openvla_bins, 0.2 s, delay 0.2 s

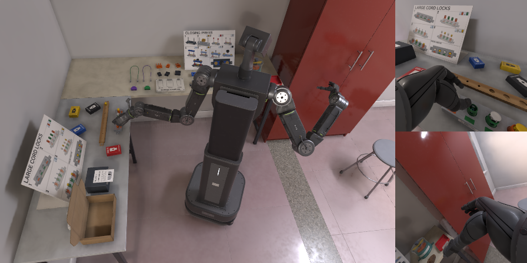R 752 -273 1520, -46 -45 76, 88 -33 34, 81, tips 13 -10 103, 18 89 104, 3 90 105, -11 90 102, -24 88 86. L -520 -74 1640, -58 10 81, 62 -59 52, 16, tips 13 -19 105, 13 -59 106, 6 -37 61, -8 -34 56, -18 -33 50. Base. Camera 1309, 6 -64 -77

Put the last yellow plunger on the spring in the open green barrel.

128 128 128 128 128 128 255 128 128 128 128 128 128 128 128 128 128 128 128 128 128 128 111 102 146 129 119 117 51 128 128 128 128 128 128 128 128 128 128 128 128 128 128 128 128 128 128
